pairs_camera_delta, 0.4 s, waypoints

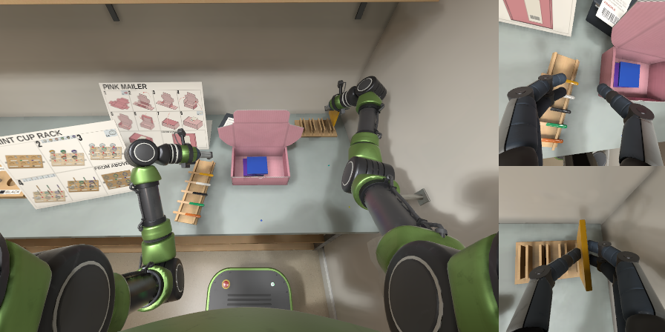R 389 -263 938, 19 -7 98, 97 -13 -20, 3, tips 0 -8 145, 12 13 147, -12 11 147. L -182 -29 765, 18 6 98, 98 -12 -17, 45, tips 0 32 145, 12 -31 146, -12 -30 146. Base. Head 0 58. Camera 800, 0 -53 -85

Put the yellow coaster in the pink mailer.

R: position x=-10 y=-27 z=-44 grip=-3 thumb thumb_x=+0 thumb_y=+12 thumb_z=-6 index index_x=+0 index_y=-10 index_z=-4 middle middle_x=+0 middle_y=-9 middle_z=-4 | L: position x=+0 y=+0 z=+0 grip=+1 thumb thumb_x=+0 thumb_y=+0 thumb_z=+0 index index_x=+0 index_y=+0 index_z=+0 middle middle_x=+0 middle_y=+0 middle_z=+0 | base forward=+0 left=+0 turn_left=+0.0
